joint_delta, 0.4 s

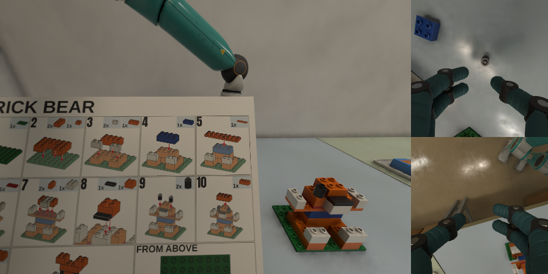R joints 79 80 -59 132 99 -90 -51, 333 -238 216, -1 0 -100, -52 86 1, 34, tips 0 -26 145, 12 25 147, -12 24 146. L joints 103 60 -118 84 -65 60 30, 493 299 80, -11 0 -99, 99 -3 -11, 28, tips 0 23 146, 12 -22 147, -12 -22 146. Torso joints 479. Base. Head 45 23. Camera 174 65 290, 65 65 -39, 70 -71 0

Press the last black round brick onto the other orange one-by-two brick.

R496497497497497501498501t500500500i500500500m500500500 L478480487484503472495499t500500500i500500500m500500500 T502 B500500500 E500500
